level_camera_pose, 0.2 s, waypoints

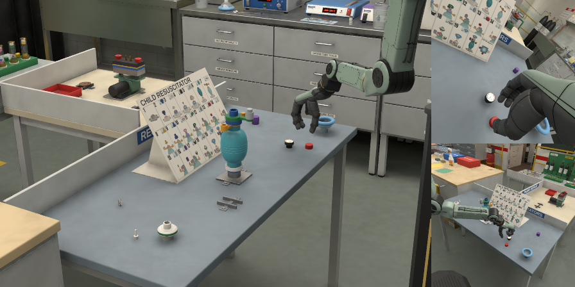R 305 901 2276, 0 100 -1, -61 0 79, 38, tips 19 28 148, 31 84 150, 8 85 149, -13 48 79. Base. Camera 994, -1 39 92, 100 2 0
R576725819500600499439500579038t500500500i500500500m500500500r500500500 B500500500

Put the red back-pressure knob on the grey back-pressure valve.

R580731823500600500437500577037
